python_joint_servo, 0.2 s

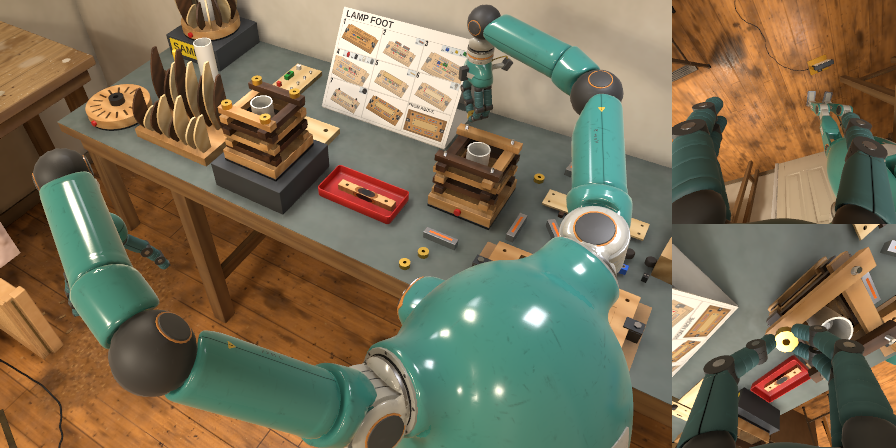R joints 104 73 -85 61 105 -95 -157, 551 -441 217, -1 0 -100, -97 24 1, 15, tips 0 -16 145, 12 16 146, -12 17 146. L joints -6 137 19 77 136 -95 93, 401 457 359, 0 -1 -100, 0 -100 1, 126, tips 0 75 145, 12 -74 147, -12 -74 147. Torso joints 472. Base. Camera -316 449 1112, 60 -34 -73, -53 -84 -5
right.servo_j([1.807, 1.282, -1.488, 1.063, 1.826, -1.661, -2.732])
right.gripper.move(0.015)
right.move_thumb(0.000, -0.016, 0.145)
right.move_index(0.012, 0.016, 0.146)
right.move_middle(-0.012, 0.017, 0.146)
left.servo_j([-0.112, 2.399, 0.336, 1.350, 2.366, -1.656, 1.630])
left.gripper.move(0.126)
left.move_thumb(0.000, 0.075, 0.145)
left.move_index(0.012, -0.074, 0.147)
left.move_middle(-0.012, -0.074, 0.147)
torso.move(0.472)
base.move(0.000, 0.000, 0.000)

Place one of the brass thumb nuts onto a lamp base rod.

right.servo_j([1.795, 1.246, -1.468, 1.076, 1.815, -1.651, -2.841])
right.gripper.move(0.000)
right.move_thumb(0.000, 0.002, 0.138)
right.move_index(0.012, 0.002, 0.141)
right.move_middle(-0.012, 0.001, 0.140)
left.servo_j([-0.111, 2.399, 0.336, 1.352, 2.366, -1.656, 1.632])
